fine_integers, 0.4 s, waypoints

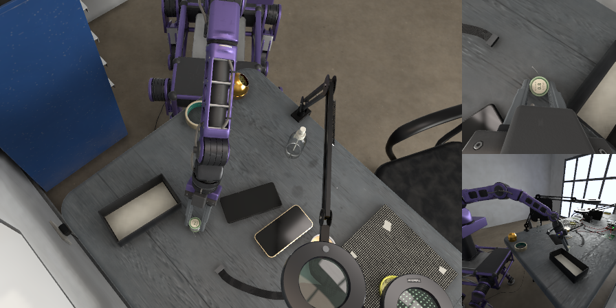R 808 -28 23, 46 -15 -87, -28 -96 1, 30. Camera 1091 14 1064, -43 4 -90, -4 100 6
80846,-2803,2319,29343,-4199,7577,3023

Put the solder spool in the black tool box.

80831,-3325,5621,29350,-4115,7645,2
